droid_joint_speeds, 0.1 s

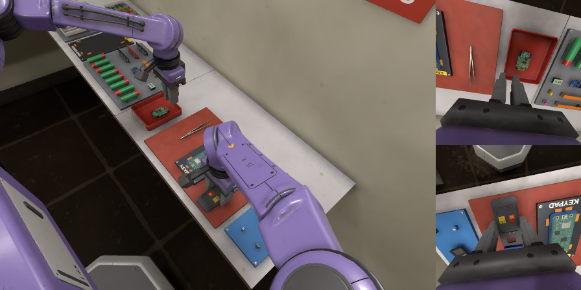R joints 128 23 50 107 101 72 -131, 453 -78 803, -1 0 -100, 9 100 0, 47. L joints 127 38 50 90 -34 -92 61, 548 224 864, 0 0 -100, 9 100 0, 15. Torso joints 591. Base. Camera 215 -264 1406, 46 39 -80, 71 -70 6

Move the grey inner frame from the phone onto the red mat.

[0.01, 0.01, 0.00, 0.01, 0.00, 0.00, 0.00, 0.38, 0.00, 0.00, 0.00, 0.01, 0.00, 0.00, 0.00, 0.84, 0.000, 0.000, 0.000, 0.00]
